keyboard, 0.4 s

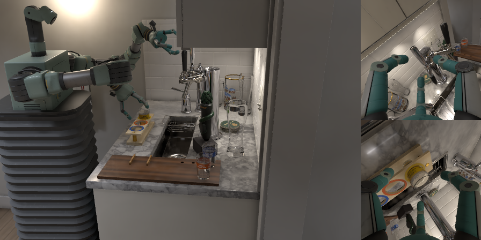R -214 560 1595, 57 78 24, 71 -62 34, 103, tips 0 -69 147, 48 27 147, -48 27 147. L -31 268 1634, 75 20 -63, -65 0 -76, 61, tips 0 38 147, 33 -19 147, -33 -19 146. Base. Camera 678, -1 37 93, 100 2 0

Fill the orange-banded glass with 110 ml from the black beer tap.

R> d10 r40 s60 e2 x8 thumb 0 9 0 index -1 0 0 middle 2 0 -1 L> a7 s11 e1 x1
